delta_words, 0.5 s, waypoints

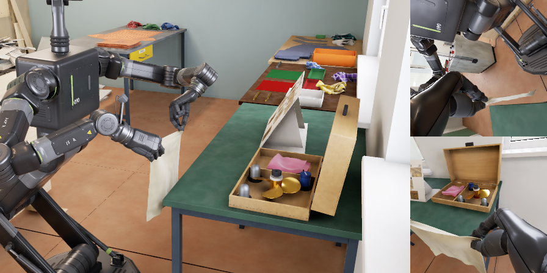R -148 579 1358, 16 74 65, 96 2 -26, 0, tips 15 37 126, 25 47 125, 8 48 126, -10 43 56, -22 42 51. L -78 579 1594, 9 85 -52, 99 0 16, 0, tips 15 -43 125, 26 -49 125, 8 -50 126, -10 -43 56, -22 -42 51. Base. Camera 1556, 1 36 93, 100 -2 0

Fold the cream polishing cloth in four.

R right 12 down 7 near 3 tipaway 1 tipleft 1t502522492i496492497m497490495r500500500l501500500 L right 12 down 7 near 4 tipaway 0t502481492i495510495m497509494r500500500l501501501
